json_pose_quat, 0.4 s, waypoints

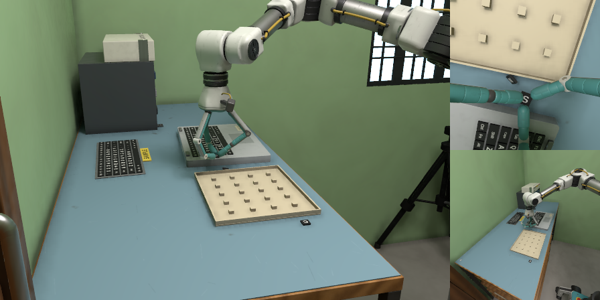R 613 -282 22, 0 0 -100, 96 -28 0, 13, tips 0 -9 166, 14 7 168, -12 5 168. Base. Camera 796 733 415, -19 -93 -33, -98 20 0
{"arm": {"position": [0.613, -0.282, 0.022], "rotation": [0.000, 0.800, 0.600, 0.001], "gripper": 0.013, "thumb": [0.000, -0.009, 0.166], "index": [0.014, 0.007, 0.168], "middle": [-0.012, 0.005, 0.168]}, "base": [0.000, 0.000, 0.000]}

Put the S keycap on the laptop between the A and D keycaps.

{"arm": {"position": [0.603, -0.359, 0.022], "rotation": [0.002, 0.978, 0.209, -0.003], "gripper": 0.000, "thumb": [0.000, -0.008, 0.166], "index": [0.007, 0.004, 0.165], "middle": [-0.006, 0.003, 0.164]}}
